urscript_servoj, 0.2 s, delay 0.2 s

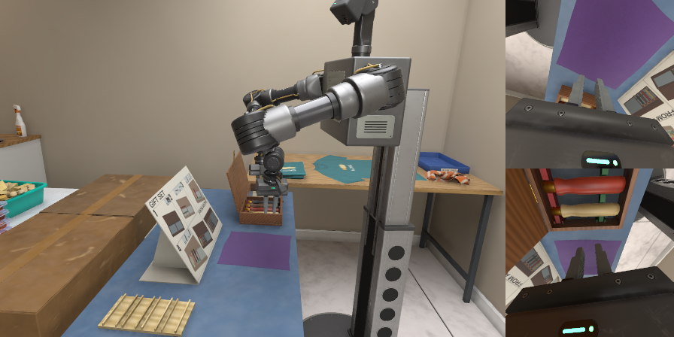R joints 75 32 -111 120 -54 -23 74, 370 -137 149, -1 26 -96, -100 -9 -1, 21. L joints 73 13 -108 116 -66 -28 104, 354 48 149, 3 -19 -98, 100 9 1, 21. Torso joints 913. Base. Camera 458 1168 622, -3 -96 -27, -100 3 1
servoj([1.3102, 0.5542, -1.9421, 2.0953, -0.9396, -0.4006, 1.2996]) # right
rq_move(207) # right
servoj([1.2756, 0.2266, -1.8843, 2.0318, -1.1568, -0.4895, 1.8072]) # left
rq_move(207) # left
set_torso([0.913])
set_base([0.000, 0.000, 0.0000])

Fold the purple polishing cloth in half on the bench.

servoj([1.3090, 0.5584, -1.9423, 2.0959, -0.9376, -0.4015, 1.2952]) # right
servoj([1.2752, 0.2231, -1.8846, 2.0297, -1.1580, -0.4898, 1.8093]) # left
set_base([0.000, 0.000, 0.1426])
